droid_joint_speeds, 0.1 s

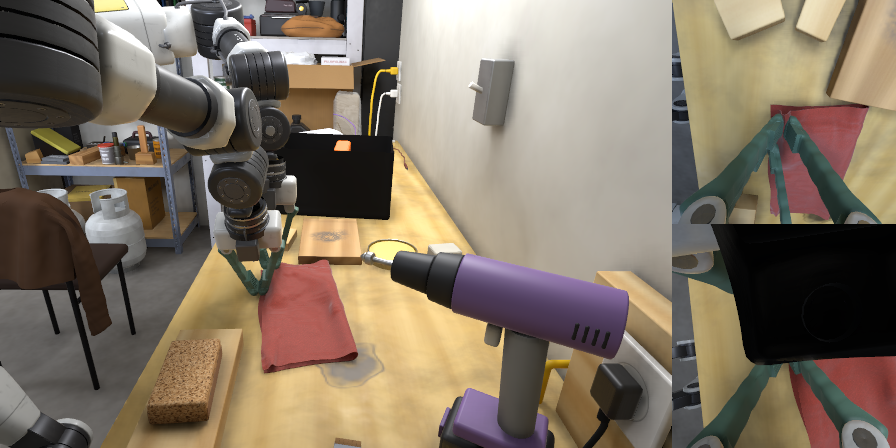R joints 123 -1 -112 84 -47 9 84, 541 114 906, 0 36 -93, 100 7 3, 0. L joints 127 26 -109 100 -70 6 75, 557 172 923, 0 -7 -100, 100 3 0, 1. Torso joints 447. Camera 662 -543 1309, 2 92 -39, 100 -2 2

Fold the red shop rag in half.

[0.00, -0.01, 0.00, -0.01, 0.00, 0.00, 0.00, 1.00, -0.08, 0.00, -0.04, 0.05, 0.07, -0.10, 0.04, 1.00, 0.001]
